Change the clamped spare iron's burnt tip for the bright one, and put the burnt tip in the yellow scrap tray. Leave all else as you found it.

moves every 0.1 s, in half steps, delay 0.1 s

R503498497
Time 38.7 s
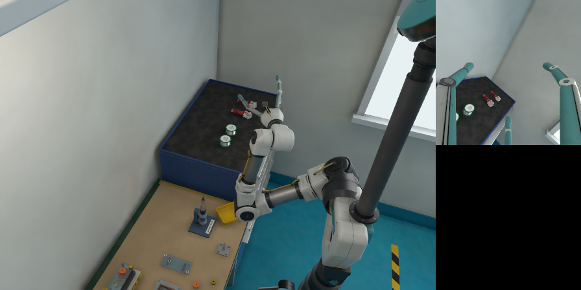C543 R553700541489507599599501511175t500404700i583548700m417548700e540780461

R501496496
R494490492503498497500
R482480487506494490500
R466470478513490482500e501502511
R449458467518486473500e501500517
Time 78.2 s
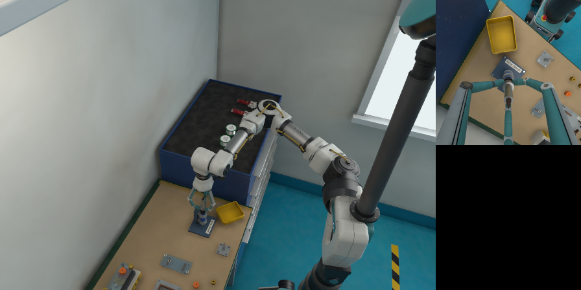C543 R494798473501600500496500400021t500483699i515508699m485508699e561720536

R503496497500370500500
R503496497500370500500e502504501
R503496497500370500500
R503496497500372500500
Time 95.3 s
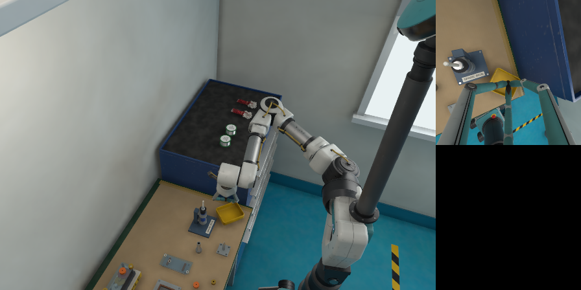C543 R522803487503592540590480538007t500490699i508505700m491505699e561718537

R522546506e489508491
R510524501
hold
hold
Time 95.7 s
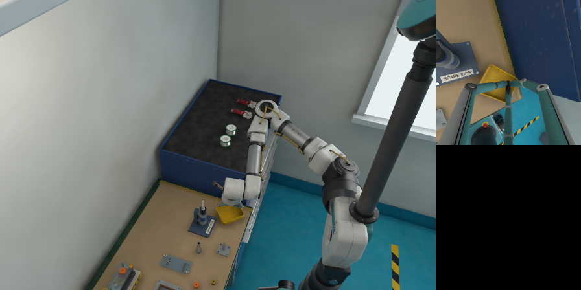C543 R525811489503589545590477538007t500490699i508505700m491505699e559719535

hold
R500508497
R500520497
R500542497
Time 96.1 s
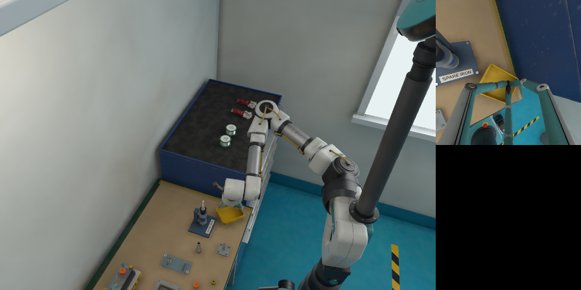C543 R525813489503589545590477538007t500490699i508505700m491505699e559720535

R501556496
R501556496
R501544498
R501528498
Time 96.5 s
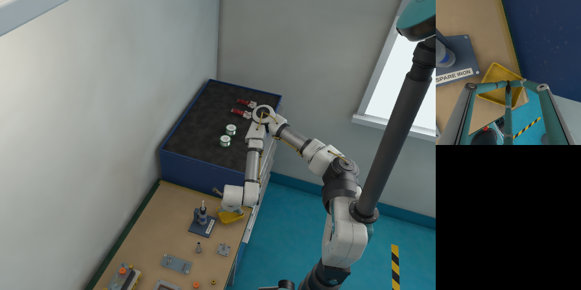C543 R525823489504589545590477538007t500490699i508505700m491505699e557726534

R501518498
R503510497
hold
Ri489493495m509494496
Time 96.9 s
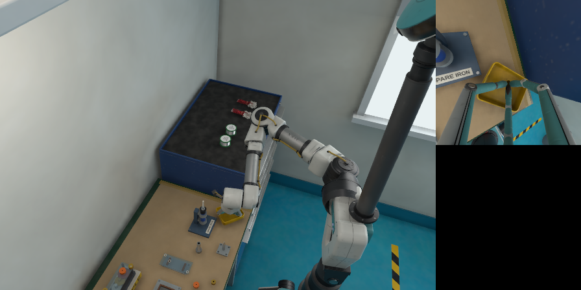C543 R525825489503589545590477538006t500490699i508505700m491505699e557728534

Rt500508497i488492494m511493495
Rt500510497i487492494m512492495
Rt500508497i490494496m510494496
Rt500503499i497498499m503498499
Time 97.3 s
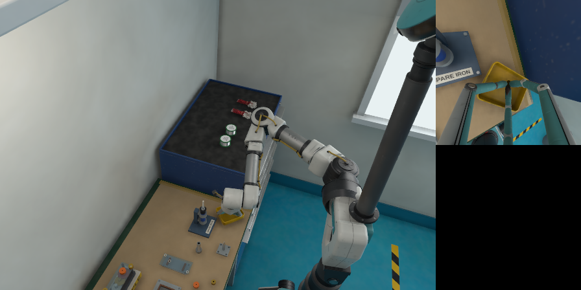C543 R525825489503589545590477538006t500490699i508505699m491505699e557728534

R501498498t500499500i501500500m500501500
Rt500498500i501501500m499501500
Rt500498500i501501500m498501500
Rt500498500i502501500m498501500
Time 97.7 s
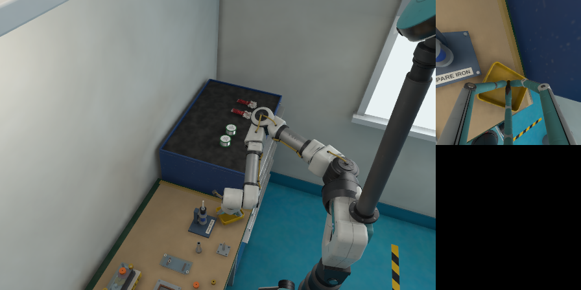C543 R525825489503589545590477538010t500488699i509506699m489506699e557728534

Rt500495500i506503500m495503500
Rt500492500i508504500m493504500
hold
Rm497502500
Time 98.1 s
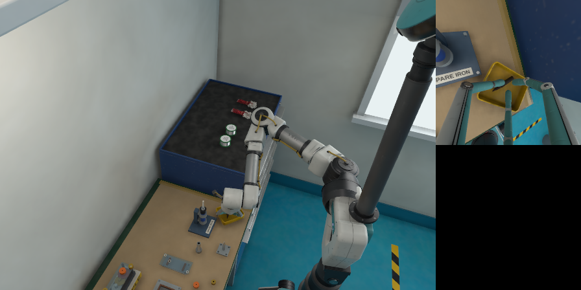C543 R525825489503589545590477538026t500481699i517510699m483510699e557728534

hold
hold
R501486498
R501472498
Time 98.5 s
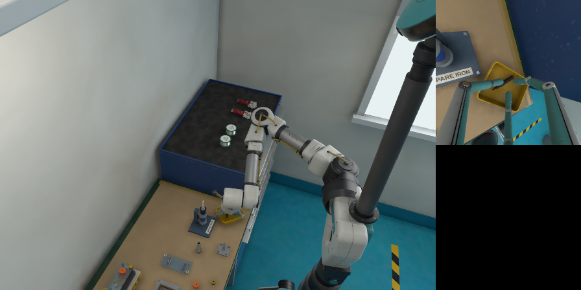C543 R525825489503589545590477538028t500480699i518510699m482510699e557727534

R501452498
R501440496
R499436480499502502500
R496442462493502502500t500498500i502501500m499501500
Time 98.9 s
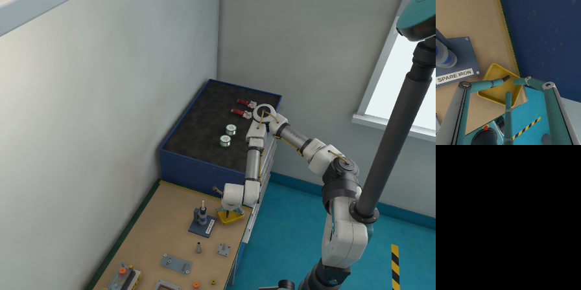C543 R525816488503589545590478538028t500480699i518510699m482510699e558723535

R489454433481504507500e495474490
R487464412470504511500
R484472396461506514500
R485478389458506514500
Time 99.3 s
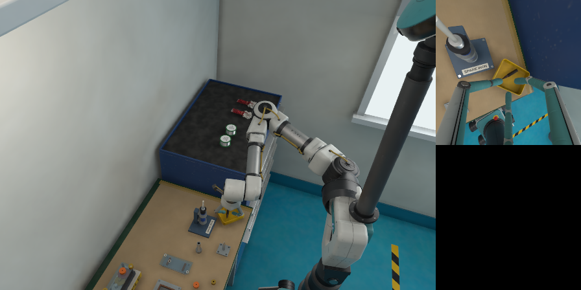C543 R522810474499595531592489539031t500478699i520511699m481511699e557719534

R483484388457506516500
R483490388457506516500
R484494393463506513500
R485496405469504508500e488518492
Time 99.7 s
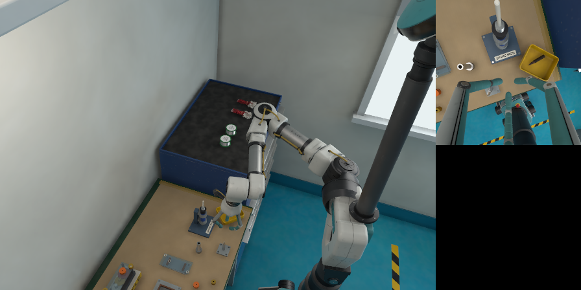C543 R519808453491599507593506536032t500478699i520511699m481511699e556723533

R488498426479502506500
R492498448
R498498472
R502498486
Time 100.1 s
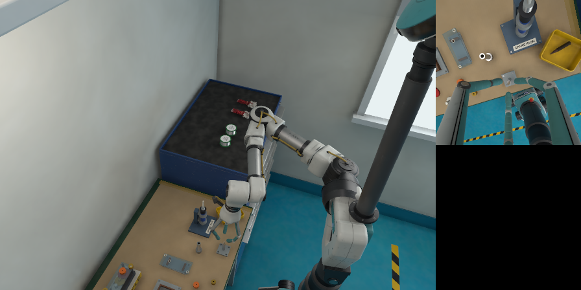C543 R517808442489599498593511534032t500478699i520511699m481511699e553724530

hold
hold
hold
R501510498500502497500t500502500i498499500m502499500
R503522500501500496500t500504500i496498500m504498500
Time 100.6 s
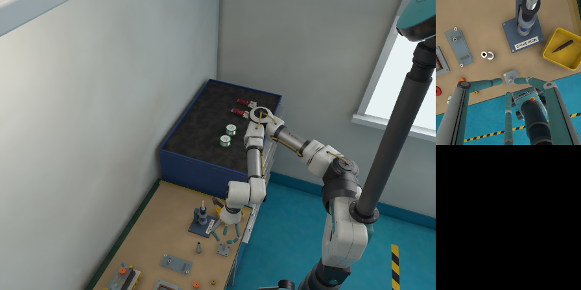C543 R517808442489599498593511534031t500478699i520511699m481511699e553724530

R503544500502500491500t500504500i496498500
R503560500503500487500t500503499i495497499m504497499
R501568498502500486500t500501500i499499500m501499500
R500564497502500486500t500503499i496498499m504497499
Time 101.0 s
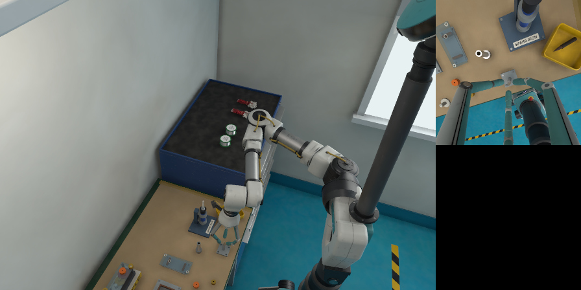C543 R517816442495600499594505534021t500482699i514508699m486509699e551729528

R500548497t500500501i499500501m500500501
R500532497501500496500t500503501i497498501m503498501
Rt500503501i497498501m503498501
Rt500505500i495497500
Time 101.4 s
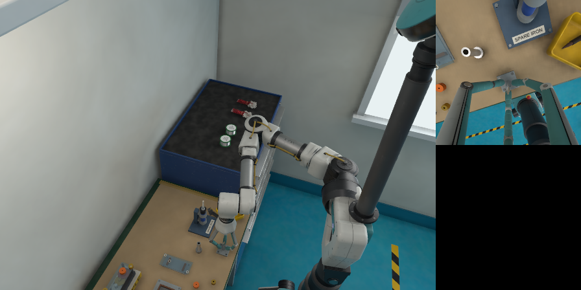C543 R518825442500600500594500534017t500484700i512507700m487507700e549733526

Rt500506500i495497500m505497500
Rt500505500i495497500m505497500
Rt500501499i498499499m502499499
Rt500504498i493496497m506496497
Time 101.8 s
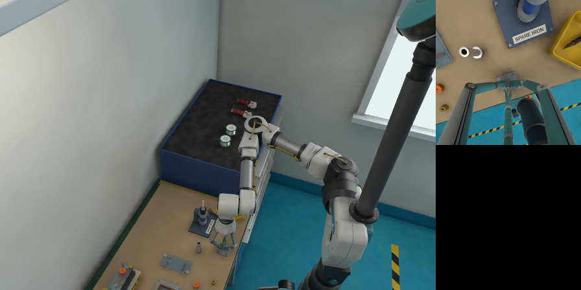C543 R518825442500600500594500534008t500489700i509505701m491505701e549733526

Rt500508496i488493494m511494494
Rt500511496i485491493m515492493
hold
Ri486492494m514493495
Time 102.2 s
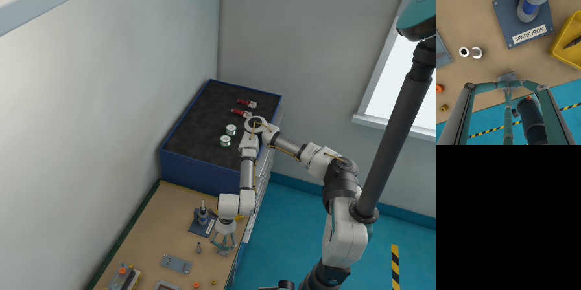C543 R518825442500600500594500534006t500490699i508504699m491505699e549733526

hold
hold
R501488498
R501476498
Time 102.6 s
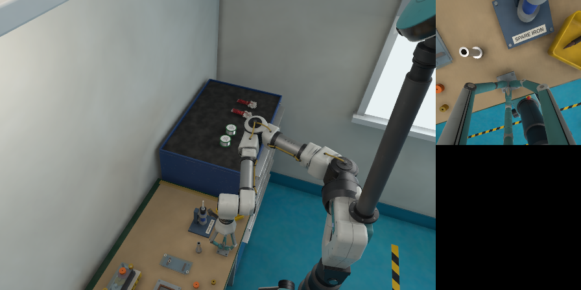C543 R518825442500600500594500534006t500490699i508504699m491505699e549733526

R501458498
R501444498e505462504
R496426505
R488414514
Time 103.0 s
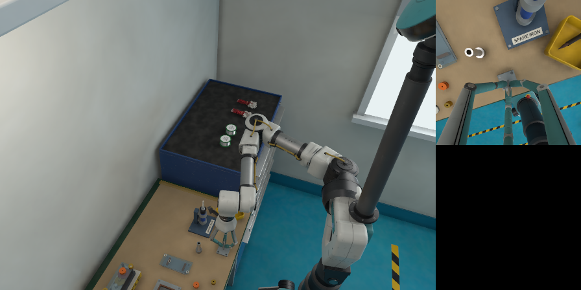C543 R517818443500600500594500534006t500490699i508504699m491505699e550728527

R478404529501502498500
R468398543
R459398557
R453402563500502500500
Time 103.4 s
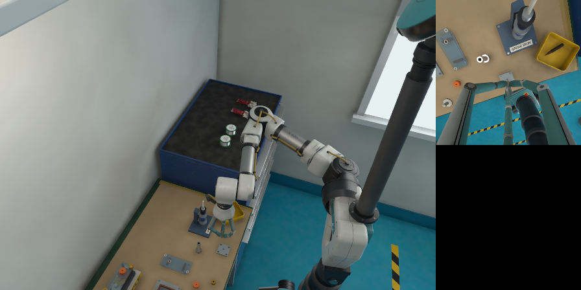C543 R513802448500600500594500533006t500490699i508504699m491505699e554719530

R450408570500504500500e537458527
R447412573
R444418573
R446428572502502501500
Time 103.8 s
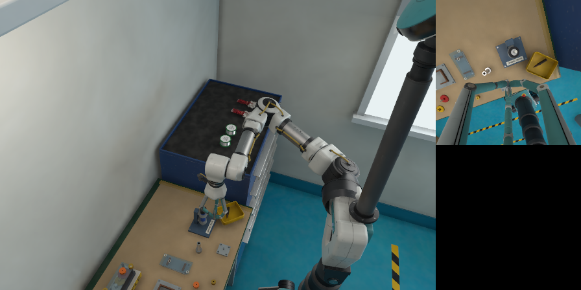C543 R504786461500600499595500531006t500490699i508504699m491505699e560712534

R452442564
R463458552
R476478534m514492494
R487496518
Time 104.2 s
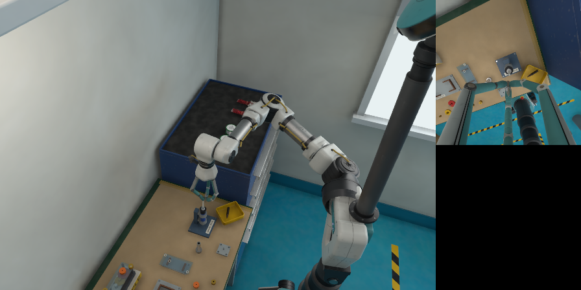C543 R496777472500600500595500531006t500490699i508504699m491505699e562710536

R495504506
hold
hold
hold
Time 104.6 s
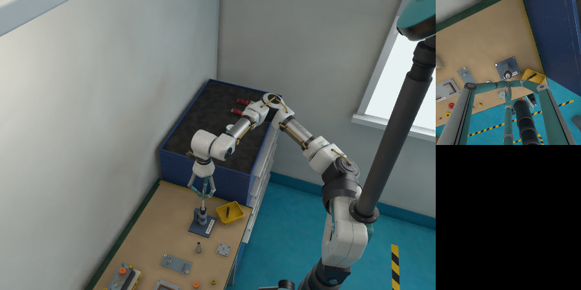C543 R494777474500600500595500531006t500490699i508504699m491505699e562711536

R503504497
R504512495
R504518495
R504518495
R503516497
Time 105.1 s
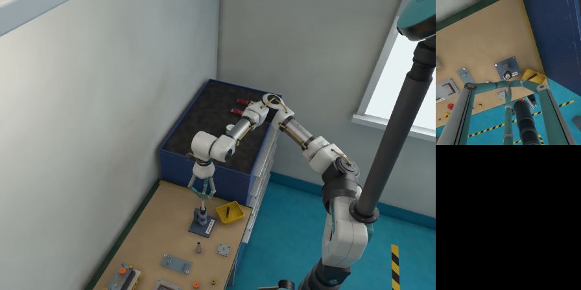C543 R495779474500600500595500531006t500490699i508504699m491505699e562712536

R503514497e502502501
R501512496
R501512496500500500500
hold
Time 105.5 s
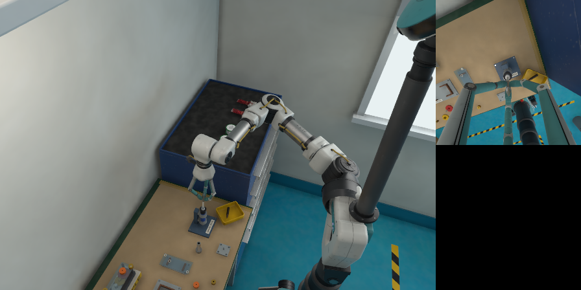C543 R495782473500600500595500531006t500490699i508504699m491505699e562712536

hold
hold
hold
R501506498
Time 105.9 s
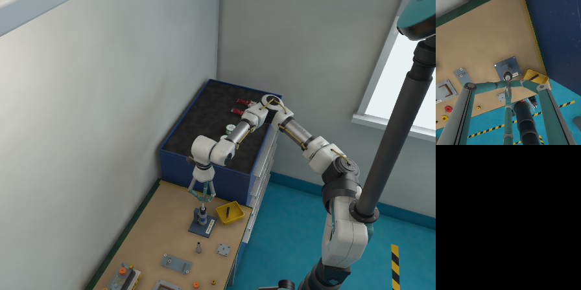C543 R495783473500600500595500531006t500490699i508504699m491505699e562713536

R501516498
R503526497
R501530496
R503526497
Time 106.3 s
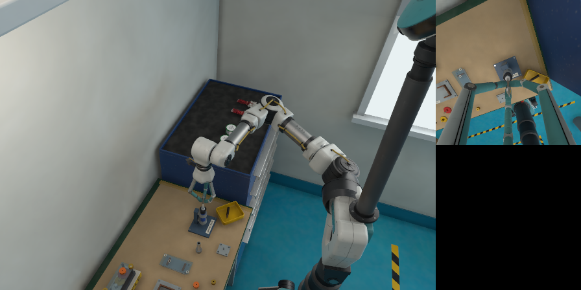C543 R495787473500600500595500531006t500490699i508504699m491505699e561715536

R503520497
R503510497
hold
hold
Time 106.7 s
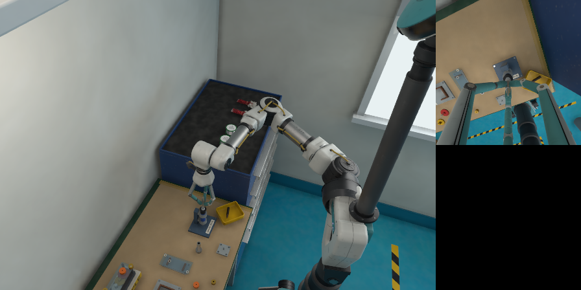C543 R495790473500600500595500531006t500490699i508504699m492505699e561716536

hold
Rt500505498i492496497m507496497
R503496497t500501500i499500500m500500501
Rt500499500i501500500m499501500
Rt500499500i501501500m499501500
Rt500498499i502501499m498501499
R501498498t500498500m498501500
Rt500492500i507504500m494504500
Rt500494500
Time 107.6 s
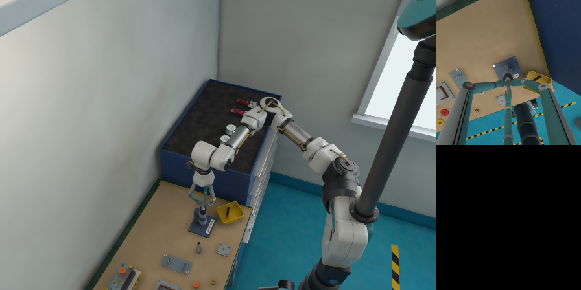C543 R495790473500600500595500531013t500486699i511506699m489506699e561716536

Rt500496500m495503500
R501496498t500498501i503502500m497502500
R503486497t500493501i506504500m493504500
R503472497t500491500i507505500m492504500
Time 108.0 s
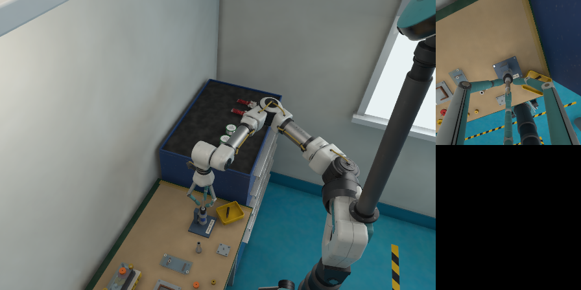C543 R495790473500600500595500531027t500480699i518510700m483510699e561716537

R501448496i506504500
R501428496m497502500
R500418484499500502500e501460490
R499420470499498504500
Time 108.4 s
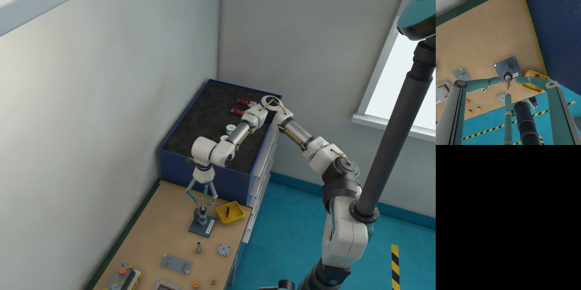C543 R495781473500600500595500531044t500471699i524514700m476514699e562712536

R497440445499494510500
R497464424498490517500
R496504404499486523500
R495536395496484529500e473518482
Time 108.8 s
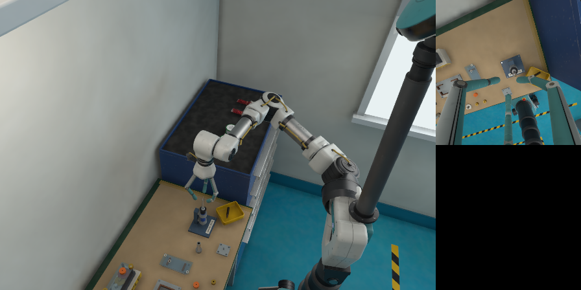C543 R494772464493600499594507534044t500471699i525514700m475514699e559708532

R494572400497484531500
R497594412498484533500
R502614430498482533500
R503622444498482533500
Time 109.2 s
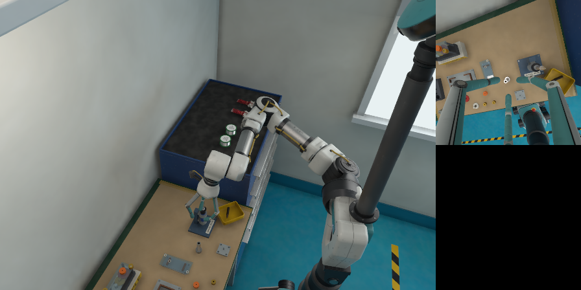C543 R491784447475597497587524543044t500471699i525514700m475514699e554715529

R506618463498486527500e496582507
R505604476499490523500
R503578487
R502554494499496507500
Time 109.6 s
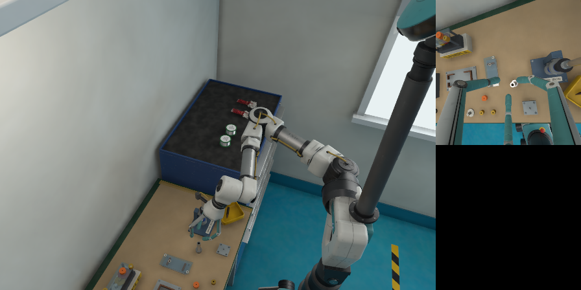C543 R491804441461592494579537550044t500471699i525514700m475514699e552728530

R501526498
R501510498
hold
hold
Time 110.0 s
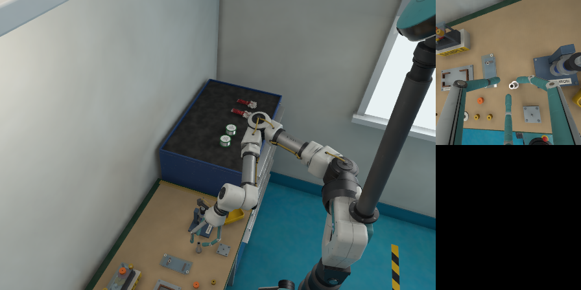C543 R491809441459591493577539550044t500471699i525514700m475514699e553731530

R501506498501500498500t500502500i497498500m502499500
R500514497502500494500t500501500i497498499
R498526499503500484500t500506499i491495498m508495498
R494534498505500476500t500503500i499500500m502499500
R493544499506500466500t500504499i495497499m505497499
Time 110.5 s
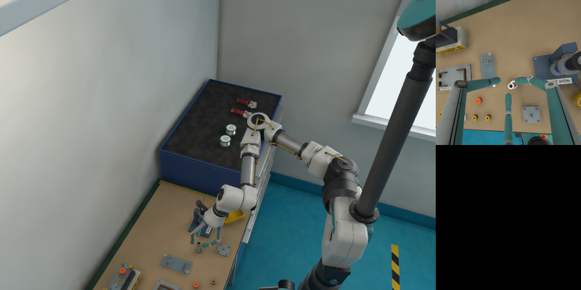C543 R491813441464593494579534551033t500475699i519511698m480511698e551731528

R493552496507500461500t500499501i503502501m497501501
R493554496507500458500m498501501
R494550495507500461500
R495540496505500470500
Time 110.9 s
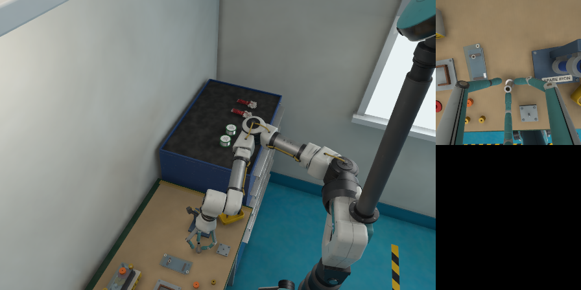C543 R491823441487599498585512552036t500475699i520512699m479512699e544732519

R498532496504500477500t500503500i498499500m503499500
R500524497t500505500i496498500m505497500
R501518498t500505500
R501510498t500505500i496498500m505497500
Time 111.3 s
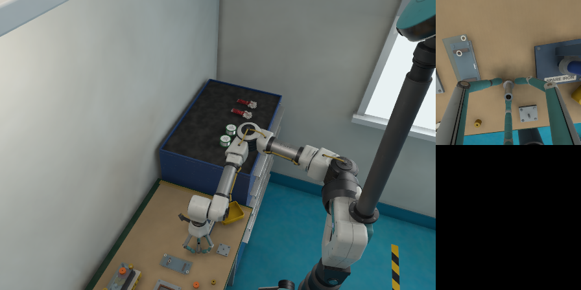C543 R491829441500600500586500552029t500479699i518511699m482510700e541734515

R501504498t500505500i496497500m505497500
Rt500505500m505497500
Rt500501500i499499500m503499499
Rt500506498i492495497m509495496
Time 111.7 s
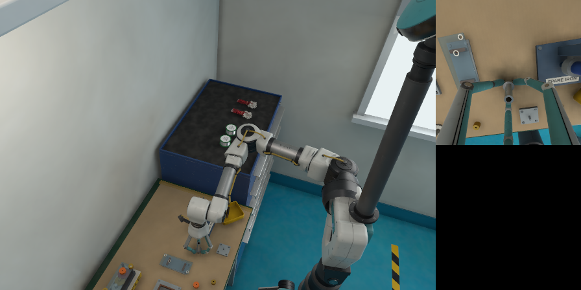C543 R491830441500600500586500552023t500483700i516510700m484509700e541735515

Rt500511496i486491495m515491494
Rt500514495i482490493m518489493
hold
Rt500508497i488494495m512492495
